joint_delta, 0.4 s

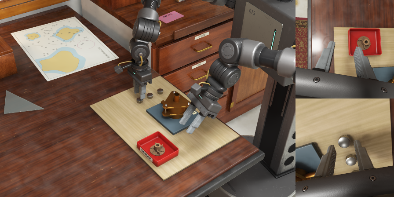R joints 106 11 -118 82 -67 19 -25, 585 -126 53, 0 0 -100, 10 -99 0, 35. L joints 118 37 -110 117 -70 -15 -14, 592 245 181, 56 -2 -83, -3 -100 0, 37. Torso joints 618. Base. Camera 1146 1081 1065, -35 -71 -62, -90 44 1

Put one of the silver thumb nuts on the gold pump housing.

R496498499498501498501500 B500500500
